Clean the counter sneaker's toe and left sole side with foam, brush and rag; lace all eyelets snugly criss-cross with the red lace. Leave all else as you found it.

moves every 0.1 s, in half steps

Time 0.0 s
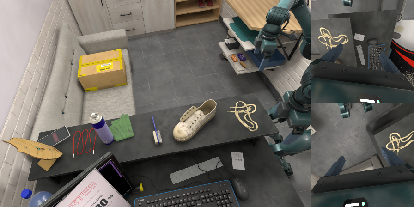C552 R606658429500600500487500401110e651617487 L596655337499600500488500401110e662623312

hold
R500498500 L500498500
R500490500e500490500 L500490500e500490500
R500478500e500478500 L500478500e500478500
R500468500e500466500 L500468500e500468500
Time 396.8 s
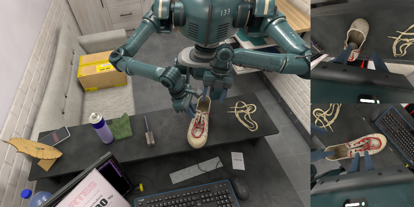C552 R524670368545588484466500406014e446637423 L545671383485594471598512488059e627627384

R501498565484498460500 L500504486537454518460
R500498546489498471500 L499504484537454518460
R502498523494498485500 L500502483535454519500
L501502484535454519500
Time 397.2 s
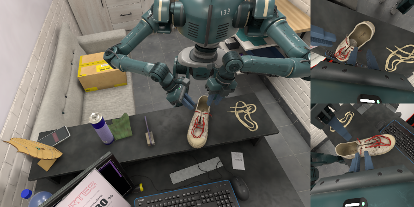C552 R524670376560577478467499406014e436644437 L545671380479597489595523522027e631631386

L499500484537454518500
L496500483537454518500
L496500483535456519500
L497500482535456519500
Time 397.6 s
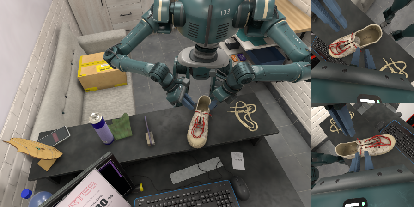C552 R524670376560577478467499406014e436644437 L544671376464593508574523563014e635636388

L497498482535454519500
L497498482537454518500
L496498481537454518500
L496498481534456518500
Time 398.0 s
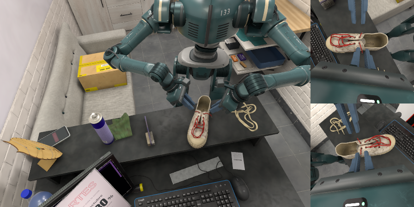C552 R524670376560577478467499406014e436644437 L543671372447583518545510589014e640640392

R501500502 L497498482527464515500
L496498488521472512500
R500500500 L498498494512484506500
hold
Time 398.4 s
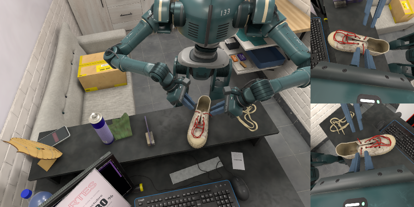C552 R524670376560577478467499406014e436644437 L543670370438576519529500596014e642643394

hold
hold
hold
R507514500502500499500 L493514505
R514528500 L487526509
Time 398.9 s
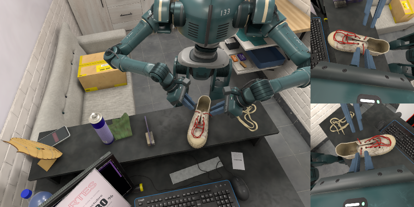C552 R525671376560577479467500406014e436645436 L542671370438577519529500596014e642643394

R516534499 L484530509
R516528499500498500500 L486526507
R515522497 L487522506499502498500
R512518496 L488516504
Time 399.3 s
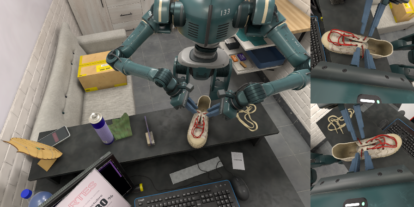C552 R528677375561577479468500405014e439648435 L540676372439577519529500596014e640646394

R508510497 L491508501500500500500
hold
hold
hold
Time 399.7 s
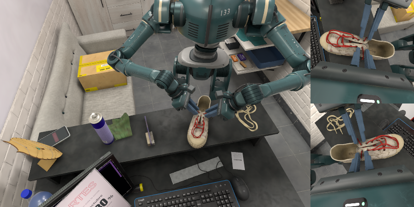C552 R529678375561577479468500405014e439649435 L538678372439577519530500595014e639647394

hold
L500500500
hold
L498502501
L498504501
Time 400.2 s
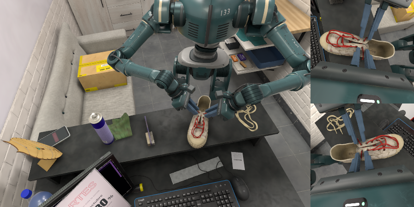C552 R529678375561577479468500405014e439648435 L538678372439577519530500595014e639647394

R500502500502500499486 L498502501500500500486
hold
R500500500
L500500500
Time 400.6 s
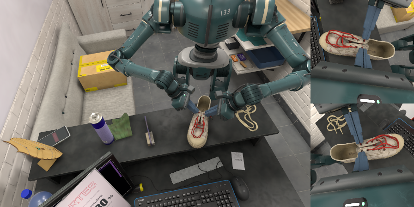C552 R529678375561577480468501405000e439649435 L538678372439577519530500595001e639647394

hold
L498502501
hold
hold
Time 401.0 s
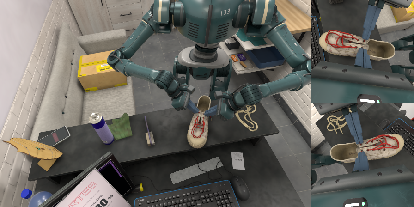C552 R529678375561577480468501405000e439649435 L538678372439577519530500595000e639647394

hold
hold
hold
hold
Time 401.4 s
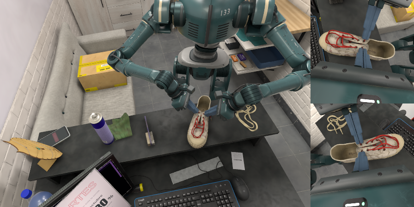C552 R529678375561577480468501405000e439649435 L538678372439577519530500595000e639647394

hold
hold
hold
hold
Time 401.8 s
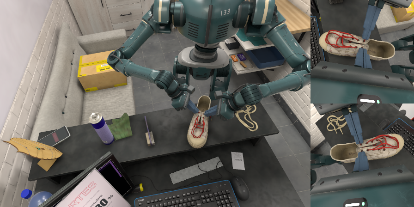C552 R529678375561577480468501405000e439649435 L538678372439577519530500595000e639647394

hold
hold
hold
hold
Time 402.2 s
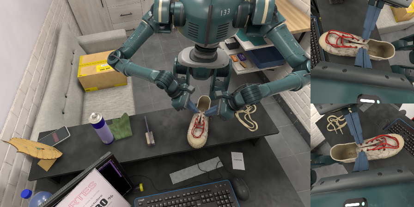C552 R529678375561577480468501405000e439649435 L538678372439577519530500595000e639647394

hold
hold
R500500500500500500514
hold
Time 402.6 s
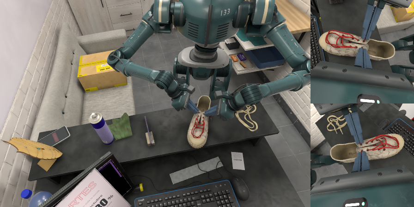C552 R529678375561577480468501405001e439649435 L538678372439577519530500595000e639647394

hold
hold
hold
hold
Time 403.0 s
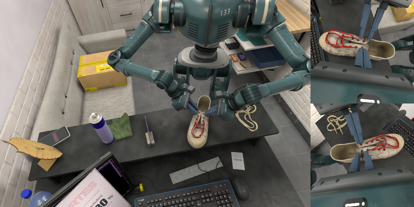C552 R529678375561577480468501405014e439649435 L538678372439577519530500595000e639647394

R502502499497500499500
R504504499
R504504499
hold
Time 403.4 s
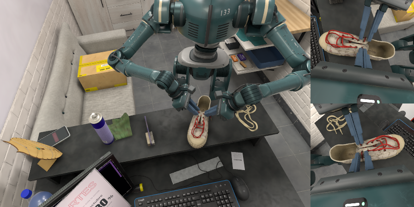C552 R530679375561576479468500405014e440649435 L538678372439577519530500595000e639647394

hold
hold
hold
hold
R502502499
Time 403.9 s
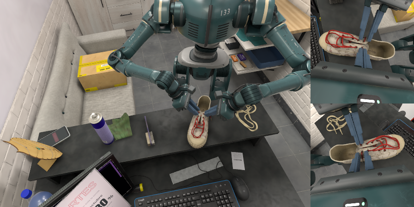C552 R530679375561576479468500405014e440649435 L538678372439577519530500595000e639647394

hold
R502502499500500500486
hold
hold
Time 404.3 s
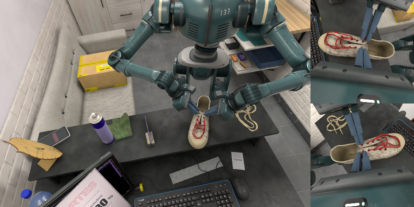C552 R530679375561576479468500405002e440649435 L538678372439577519530501595000e639647394

hold
hold
hold
hold
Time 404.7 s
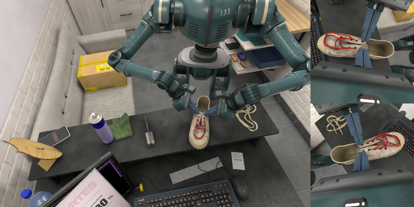C552 R530679375561576479468500405001e440649435 L538678372439577519530501595000e639647394

hold
hold
hold
hold
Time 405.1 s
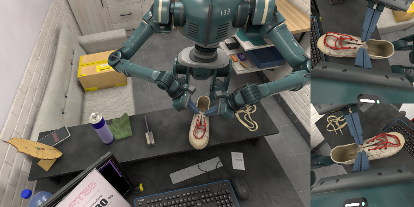C552 R530679375561576479468500405001e440649435 L538678372439577519530501595000e639647394

hold
hold
R483498504 L515500494
R466498511 L534500489
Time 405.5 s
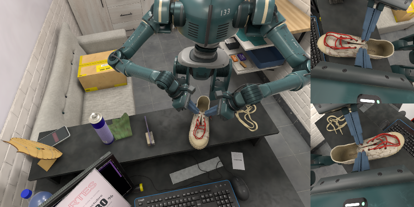C552 R530679375561576479468500405001e439649436 L538678372439577519530501595000e640647394

R459504514 L541506486
R459514514 L540514487
R463522513 L537524487
R465526512 L535528488
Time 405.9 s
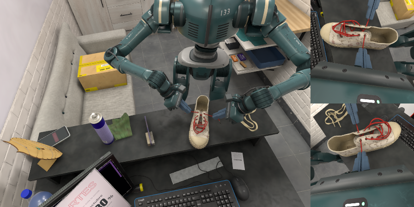C552 R520681378561576479468500405001e434648443 L547681369439577519530500595000e645647398

R463524513 L537524487
R459518514 L540518487
R457510515 L541510486
R457502515 L543504485
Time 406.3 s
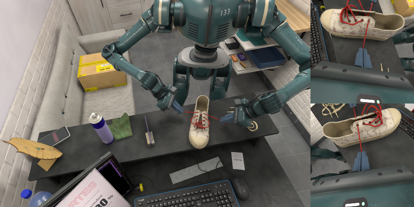C552 R512685381561576479468500405001e429648450 L555685366439577519530500595000e650647401

R460500513 L541500486
R466500511 L534500489
R480500506 L520500494
hold
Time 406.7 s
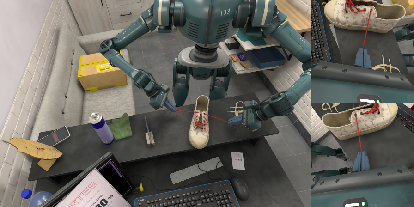C552 R505685383561576479468500405001e426646455 L562685364439577519530500595000e653646403

hold
hold
hold
hold
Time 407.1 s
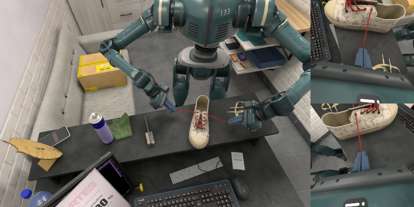C552 R505685383561576479468500405001e426646455 L562685363439577519530500595000e653646403

hold
hold
hold
hold
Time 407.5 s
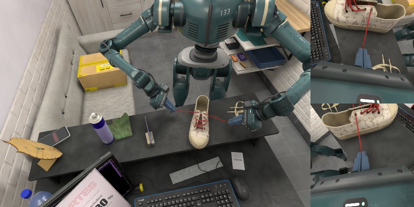C552 R505685383561576479468500405001e426646455 L562685363439577519530500595000e653646403

hold
hold
hold
hold
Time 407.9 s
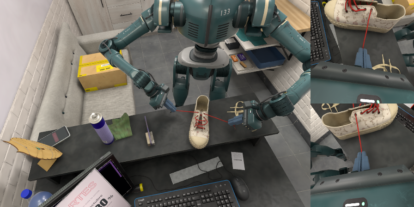C552 R505685383561576479468500405001e426646455 L562685363439577519530500595000e653646403

hold
hold
hold
R485500506 L515500494
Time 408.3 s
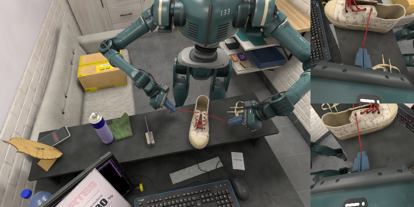C552 R505685383561576479468500405001e426646455 L562685363439577519530500595000e653646403

R471500511 L529500489
R465500512 L534500489
R471500511 L530500491
R482500505 L520500494
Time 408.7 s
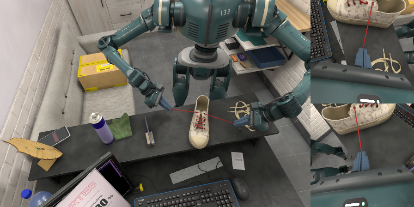C552 R499685386561576479468500405001e424643460 L569685361439577519530500595000e656645405

hold
hold
hold
hold
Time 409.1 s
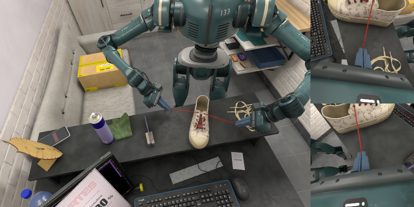C552 R498685386561576479468500405001e423643461 L569685361439577519530500595000e656645405

hold
hold
hold
R498500501 L502500499
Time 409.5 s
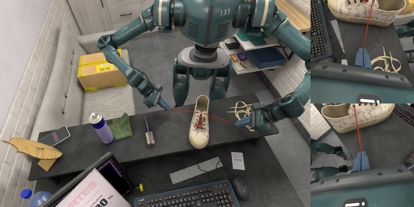C552 R498685386561576479468500405001e423643461 L569685361439577519530500595000e656645405

R494500502 L506500498
R490500502 L510500498
R488500504 L512500496
R489500505 L512500496
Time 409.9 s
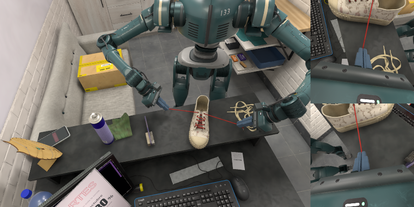C552 R496685386561576479468500405001e423642462 L571685360439577519530500595000e657645405

R489502505 L512502496
R488502504 L512502496
R488500504 L511500495
R488500504 L511500495
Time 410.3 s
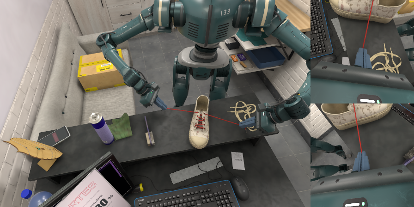C552 R494685387561576479468500405001e422642464 L573685360439577519530501595000e657644406

R488500504 L512500496
R488500504 L510500498
R489500505 L510500498
R489500505 L509500496
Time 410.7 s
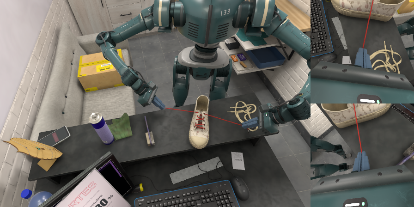C552 R492685388561576479468500405001e421641466 L576685359439577519530500595000e658644406

R488500504 L511500495
R488500504 L512500496
R488500504 L512500496
R488500504 L512500496
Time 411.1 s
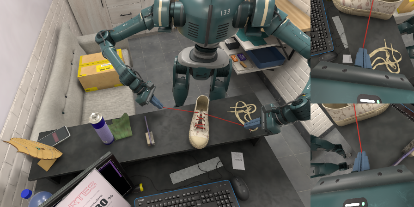C552 R489685389562576479468500405001e421640468 L578685358439577519530500595000e659643407

R488500504 L512500496
R486502505 L512500496
R486502505 L514500495
R486500505 L515502494
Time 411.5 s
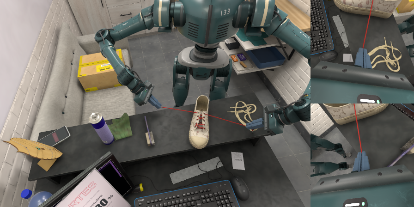C552 R487685390562576479468500405001e420639469 L580685357438576519530500595000e659643407

R483500504 L517502493
R482502505 L519502492
R482504505 L519500492
R482502505 L517500493
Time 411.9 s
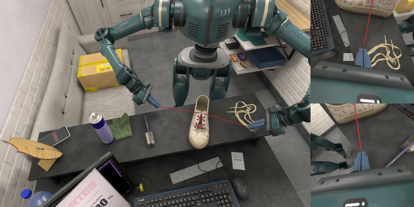C552 R486685390563575479468500405001e420638470 L582685357438576519530500595000e660643408

R500500500500500500500 L500500500500500500500
R502502499499500503500 L498502501501500497500
hold
R497500499501500502500 L500500500499500498500
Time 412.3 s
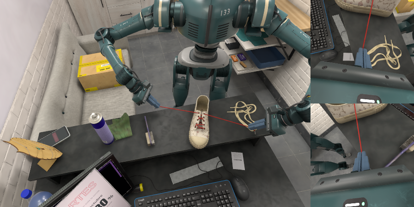C552 R486685390562575478468499405001e420638470 L582685357438576520530500595000e660643407

L500500500
R500500500
hold
hold
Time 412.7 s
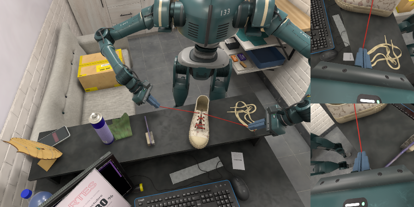C552 R486685390562576479468500405001e420638470 L582685357438576519530500595000e660643408

hold
hold
R510506486501500502500 L481506501
R518510473 L463512503499500498500
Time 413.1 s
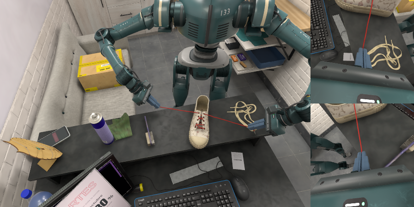C552 R486686389562576479468500405001e420639469 L580686357439577519530500595000e659644407

R525512466 L453516503
R525512466 L455516505
R526512467 L457514505
R526512467 L462512505500500500524
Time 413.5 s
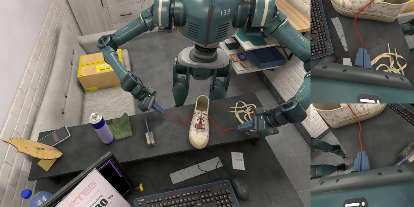C552 R491688382561576479468500405001e424644461 L571689358439577519530500595000e654646404

R524510468 L477506502
R521510474498502501523
R511506485
R504500495500500500500
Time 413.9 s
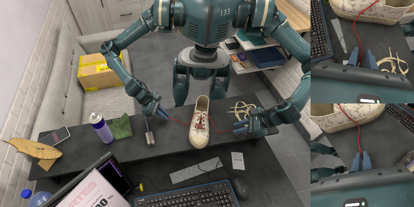C552 R496690377561576479468499405008e427647455 L568690358439577519530500595024e653647403

hold
hold
hold
hold
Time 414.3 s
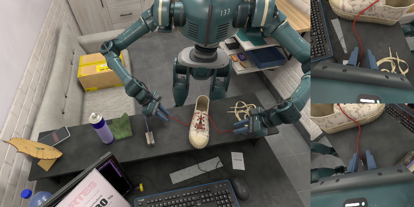C552 R496690376561576479468500405024e427647455 L568690358439577519530500595024e653647403

hold
L500498500500500500516
L504478499
R498498501500500500516 L508456497
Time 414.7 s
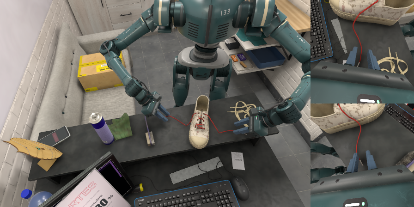C552 R496690376561576479468500405024e427647455 L568689358439577519530500595030e653647403

R497478502 L509440499
R492456503 L509430503
R491440504 L511420509
R494432509 L513412515
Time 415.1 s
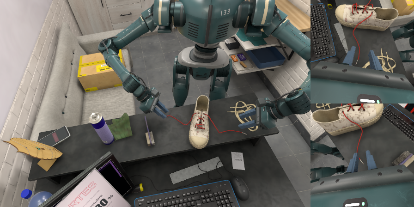C552 R494684377561576479468500405024e425644455 L570676358439577519530501595040e656641403

R496420515 L514408517
R499412520 L513414515
R499410520 L509432513
R500416522 L507454510
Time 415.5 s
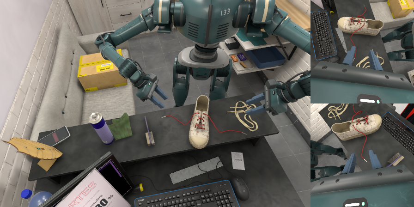C552 R494664381561576479468499405040e423637456 L573655362439577519530501595040e658635403

R500432517 L503476505
R501454512 L501492502501500502500
R501478504
hold
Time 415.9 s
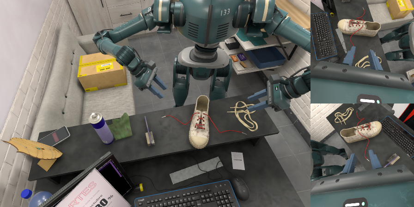C552 R494653384561576479468499405040e422634456 L574652363439577519530500595040e659634403

hold
hold
hold
hold
